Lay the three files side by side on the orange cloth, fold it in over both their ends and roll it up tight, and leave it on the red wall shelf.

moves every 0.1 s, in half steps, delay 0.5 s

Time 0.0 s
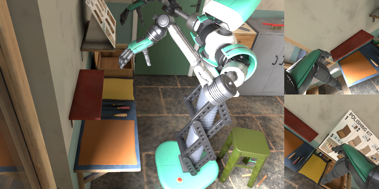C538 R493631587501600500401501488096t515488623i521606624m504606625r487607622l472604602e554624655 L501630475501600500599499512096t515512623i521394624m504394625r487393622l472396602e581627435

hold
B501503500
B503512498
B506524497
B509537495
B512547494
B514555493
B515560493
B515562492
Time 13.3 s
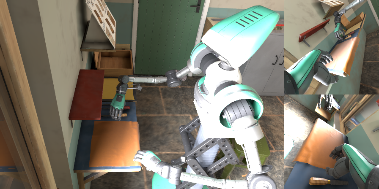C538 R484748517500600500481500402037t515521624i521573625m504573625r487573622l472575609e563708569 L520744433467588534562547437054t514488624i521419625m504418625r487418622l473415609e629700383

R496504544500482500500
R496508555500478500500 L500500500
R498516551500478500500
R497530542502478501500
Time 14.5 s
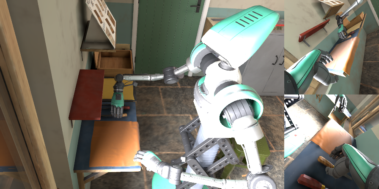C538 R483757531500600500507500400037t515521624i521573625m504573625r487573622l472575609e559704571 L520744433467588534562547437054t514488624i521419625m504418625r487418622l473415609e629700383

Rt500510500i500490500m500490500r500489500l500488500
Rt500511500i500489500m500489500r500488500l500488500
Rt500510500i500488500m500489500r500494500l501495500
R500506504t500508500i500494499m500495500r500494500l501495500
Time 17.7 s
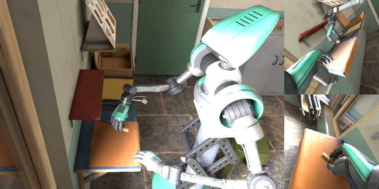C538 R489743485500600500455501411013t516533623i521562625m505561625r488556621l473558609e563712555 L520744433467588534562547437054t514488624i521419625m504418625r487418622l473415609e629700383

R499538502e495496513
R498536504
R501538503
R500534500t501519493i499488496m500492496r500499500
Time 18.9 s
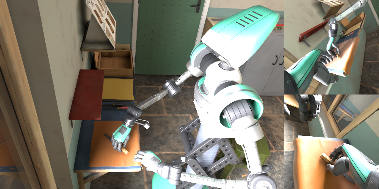C538 R491760466500600500438500422016t516531624i521564626m504561625r487557621l473558609e560711549 L520744433467588534562547437054t514488624i521419625m504418625r487418622l473415609e629700383

R502470501l500507500
R504446506500504500500t500499501
R505442515498516499500
R504454528494530499500r500501500
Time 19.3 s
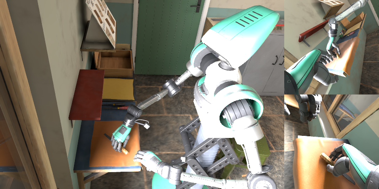C538 R491759466500600500438500422021t515529624i521566626m504564625r487560621l472561609e560711549 L520744433467588534562547437054t514488624i521419625m504418625r487418622l473415609e629700383

R503470538493536501500
R505480545493538501500t500499500l500501500
R505486550494538499500
R506490552494538499500
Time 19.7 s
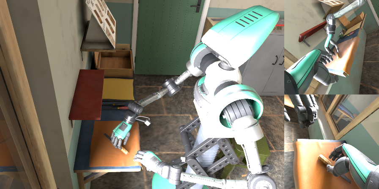C538 R491752466500600500436499423023t515528624i521566626m504566625r487566621l472568609e559711550 L520744433467588534562547437054t514488624i521419625m504418625r487418622l473415609e629700383

R506494552494536499500
R506496552494536499500i500501500m500501500r500501500
R504496552493538501500
R504498552495538502500t501499500
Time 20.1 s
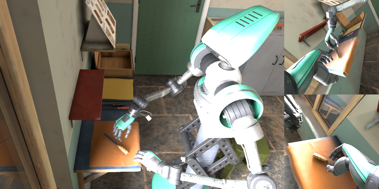C538 R492746475498600495418496443023t515528625i521566626m504566625r487566621l472569609e565713554 L520744433467588534562547437054t514488624i521419625m504418625r487418622l473415609e629700383

R506500552496538500500
R505500550494538499500
R505500550493538501500
R505502550493536501500i500501500m500501500r500501500l500501500
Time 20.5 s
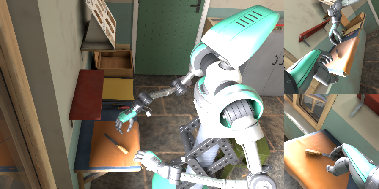C538 R493745485496599491406493467024t514527625i521566626m504567625r487567621l472569609e573716559 L520744433467588534562547437054t514488624i521419625m504418625r487418622l473415609e629700383

R506502552496536500500e530504506
R506502552496538500500
R504502552493538501500
R504504552493538501500t500499500l500501500
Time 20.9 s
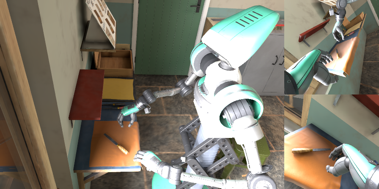C538 R494745496492599488400492495026t515526625i521567626m504567625r487567621l472569609e582718560 L520744433467588534562547437054t514488624i521419625m504418625r487418622l473415609e629700383

R504502552494538499500
R507502551494538499500
R505504550493538501500
R504504552495538502500
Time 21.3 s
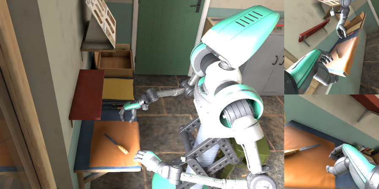C538 R495745507488598486403491522027t515526625i521568626m504568625r487568621l472570609e589719561 L520744433467588534562547437054t514488624i521419625m504418625r487418622l473415609e629700383

R504504552496536500500e514502493
R507504551494538499500t500499500i500501500m500501500r500501500l500501500e512502492
R504504552493538501500
R505506550493538501500
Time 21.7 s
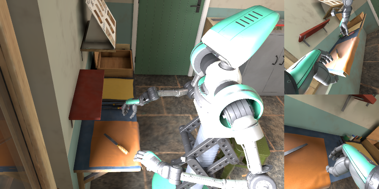C538 R496745518483597485413493548027t515525625i521568626m504568625r487568621l472571609e595721559 L520744433467588534562547437054t514488624i521419625m504418625r487418622l473415609e629700383

R507506551494538499500
R505506550494538499500i500501500e500500496
R505506550494536499500e496498505
R504504547496532500500e493498510
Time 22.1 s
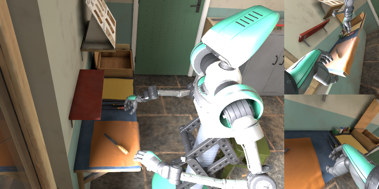C538 R497746529479597486429495571028t515525625i521568626m504568625r487569621l472571609e598721557 L520744433467588534562547437054t514488624i521419625m504418625r487418622l473415609e629700383

R503502529497522501500e495500507
R499500513
R499500502500502500500
hold
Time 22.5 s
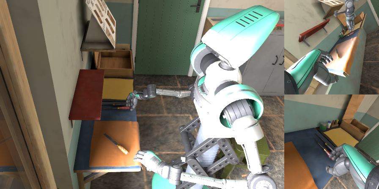C538 R499748539474596488451498587029t515525625i521569626m504569625r487569621l472572609e600722555 L520744433467588534562547437054t514488624i521419625m504418625r487418622l473415609e629700383

hold
hold
R481502505501510494500
R461504510501522487500e430500481
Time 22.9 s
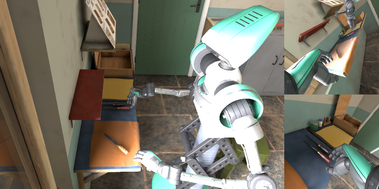C538 R499748545472596490463499593030t515525625i521570626m504569625r487569621l472572609e599721556 L520744433467588534562547437054t514488624i521419625m504418625r487418622l473415609e629700383

R452508510503526484500e412494487
R454516511504526484500e417490485
R464526509504526484500e433490474
R476534505502524486500
R488534502502516490500
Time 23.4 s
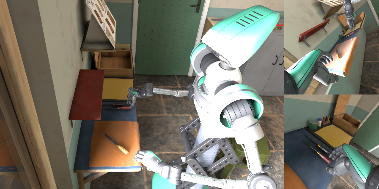C538 R497749545475596491468500595030t515525625i521570626m504569625r487569621l472572609e597722555 L520744433467588533562547437054t514488624i521419625m504418625r487418622l473415609e629700383

R498528499
R500526500
R500524500
R502516501
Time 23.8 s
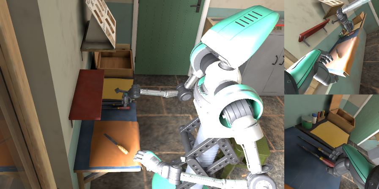C538 R489753548485599498486500599030t515525625i521570626m504569625r487569621l472572609e580720551 L520744433467588533562547437054t514488624i521419625m504418625r487418622l473415609e629700383

hold
R501506498m500501501
Rt500503500i500496500m500499501r500498500l500497500
Rt500509500i500490500m500493501r500492500l500491500
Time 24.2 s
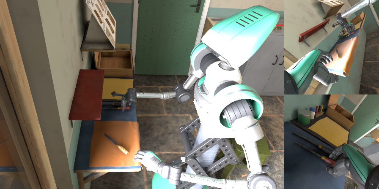C538 R488759548488599499491500600030t515525625i521570626m504569625r487569621l472572609e577719548 L520744433467588534562547437054t514488624i521419625m504418625r487418622l473415609e629700383

Rt500507500i500493500m500495501r500494500l500494500
Rt501512497i500494498m500497500r500494500l500495500
Rt502522492i499489495m500495498r500495500l500496500
Rt503529488i499484494m500493498
R501502498t502525489i499483494m500493498r501495498
